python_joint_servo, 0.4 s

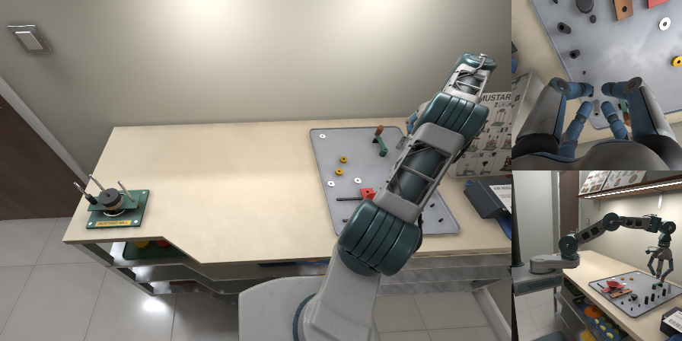R joints 32 10 51 49 -1 80 -67, 589 -428 136, 0 0 -100, 90 44 0, 28, tips 0 -23 158, 24 0 157, 0 24 158, -24 0 157. Torso joints 584. Base. Head -3 52. Camera 16 159 730, 62 -3 -78, -5 -100 0
arm.servo_j([0.550, 0.174, 0.895, 0.851, -0.013, 1.395, -1.172])
arm.gripper.move(0.028)
arm.move_thumb(0.000, -0.023, 0.158)
arm.move_index(0.024, 0.000, 0.157)
arm.move_middle(0.000, 0.024, 0.158)
arm.move_ring(-0.024, 0.000, 0.157)
torso.move(0.584)
base.move(0.000, 0.000, 0.000)
head.move(-0.050, 0.899)

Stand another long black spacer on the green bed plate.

arm.servo_j([0.580, 0.155, 1.005, 0.758, -0.097, 1.341, -1.191])
arm.gripper.move(0.029)
arm.move_thumb(0.000, -0.024, 0.158)
head.move(-0.049, 0.900)
